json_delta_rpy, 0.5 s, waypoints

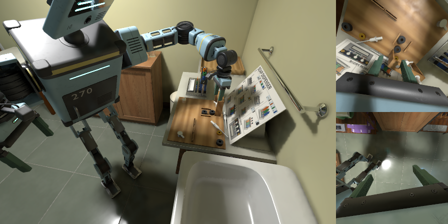R 363 -273 296, 10 12 -99, 75 -66 -1, 110. L 512 497 164, -1 0 -100, -79 61 1, 48. Base. Camera 823 -210 657, -54 54 -64, 72 70 -1

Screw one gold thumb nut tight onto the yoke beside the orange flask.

{"right": {"position": {"x": 0.1, "y": 0.1, "z": -0.2}}, "left": {"position": {"x": 74.9, "y": -75.8, "z": -36.0}, "rotation": {"roll": 0.1, "pitch": -0.5, "yaw": 29.5}, "grip": 0.43}, "base": {"forward": -0.1, "left": -0.1, "turn_left": 0.0}}
